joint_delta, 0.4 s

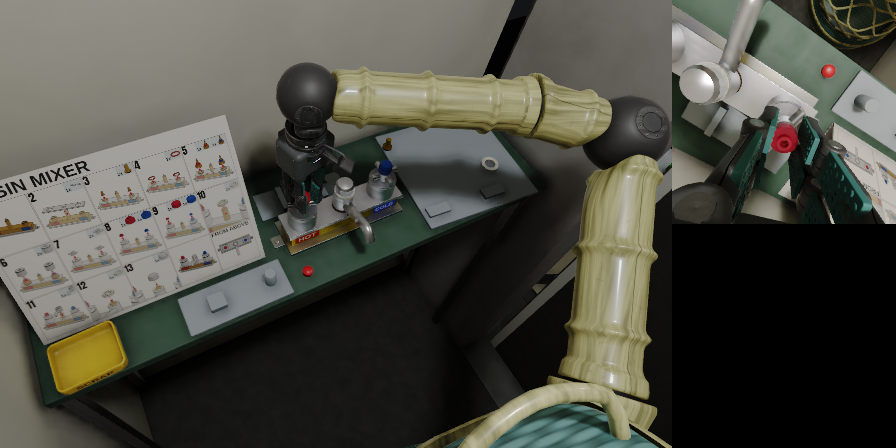R joints 116 30 86 107 -66 -92 -130, 636 6 134, 0 0 -100, -45 89 0, 22. Torso joints 462. Base. Camera 147 155 832, 50 -23 -84, -29 -95 8

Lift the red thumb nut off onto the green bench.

R493499514495497488407490 B500500500
